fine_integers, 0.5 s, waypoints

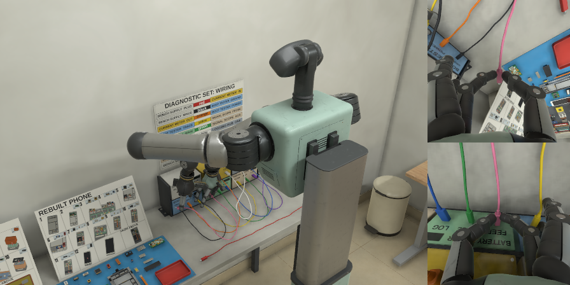R 585 18 52, 19 -5 -98, -13 99 -8, 4, tips 0 -13 144, 23 79 145, 0 9 146, -23 79 144. L 471 241 165, 12 14 -98, -77 64 0, 7, tips 0 14 145, 23 -81 144, 0 -10 146, -23 -80 144. Base. Camera -790 902 1299, 72 -48 -50, -56 -83 -3
58472,1752,5228,-2008,29469,-974,385,0,-1282,14371,2303,7854,14493,0,872,14598,-2303,7911,14428,47134,24106,16474,-12631,26904,1130,660,0,1419,14464,2303,-8088,14421,0,-1011,14622,-2303,-7973,14433,0,0,0

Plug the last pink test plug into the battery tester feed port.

58539,1762,5261,-1951,29352,-964,0,0,717,13372,2303,8060,14364,0,-2174,12651,-2303,8046,14358,47256,24123,16411,-12634,26911,1146,0,0,846,14267,2303,-8077,14429,0,-152,14244,-2303,-7936,14450,18,1,0
